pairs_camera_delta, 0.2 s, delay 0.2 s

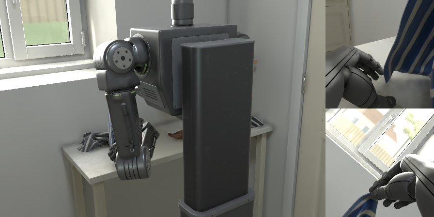R -202 -68 1401, -50 50 70, -49 -83 25, 0, tips 13 38 105, 19 43 106, 3 42 106, -11 38 102, -23 39 91. L -177 181 1441, -14 46 87, 95 -18 25, 38, tips 13 -14 105, 18 -65 105, 3 -65 106, -11 -66 102, -23 -67 92. Base. Camera 1420, -3 -96 -29

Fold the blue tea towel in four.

R: position x=+0 y=+0 z=+0 thumb thumb_x=+3 thumb_y=+25 thumb_z=-11 index index_x=-3 index_y=-14 index_z=-6 middle middle_x=+0 middle_y=-5 middle_z=-3 ring ring_x=+0 ring_y=+0 ring_z=+0 little little_x=+0 little_y=+0 little_z=+0 | L: position x=-15 y=-1 z=+2 rotation rx=-0.4 ry=+0.1 rz=-0.4 grip=-1 thumb thumb_x=+0 thumb_y=+1 thumb_z=+0 index index_x=+0 index_y=+0 index_z=+0 middle middle_x=+0 middle_y=+1 middle_z=+0 ring ring_x=+0 ring_y=+1 ring_z=+0 little little_x=+0 little_y=+0 little_z=+0 | base forward=+0 left=+0 turn_left=+0.0
